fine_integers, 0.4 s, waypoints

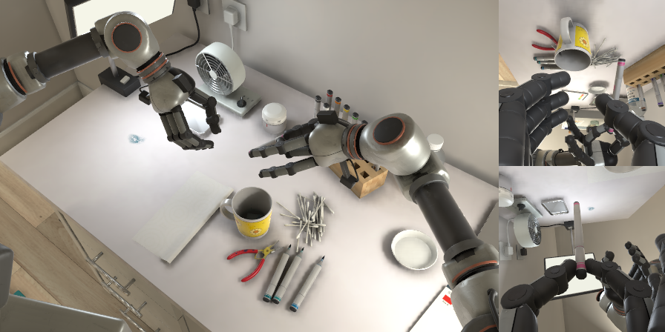R 563 -298 236, 34 80 -49, -91 42 5, 4, tips 0 -13 144, 23 81 144, 0 9 146, -23 81 144. L 548 -144 230, -17 -58 -80, 95 -32 3, 27, tips 0 23 145, 23 -21 146, 0 -22 146, -23 -22 146. Base. Camera -41 -391 910, 61 17 -78, 23 -97 -4
56327,-29833,23587,-11439,18473,7279,426,0,-1289,14363,2303,8067,14390,0,907,14553,-2303,8068,14390,54832,-14390,22966,21679,15294,-6993,2717,0,2327,14483,2303,-2082,14644,0,-2160,14648,-2303,-2160,14648,0,0,0

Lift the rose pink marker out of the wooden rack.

51959,-24277,23187,-11506,15646,8814,0,0,1003,13155,2303,7767,14490,0,-2459,12354,-2303,7768,14490,54839,-14328,23058,21678,15293,-6989,2654,0,2330,14534,2303,-2119,14654,0,-2119,14654,-2303,-2119,14654,0,0,2
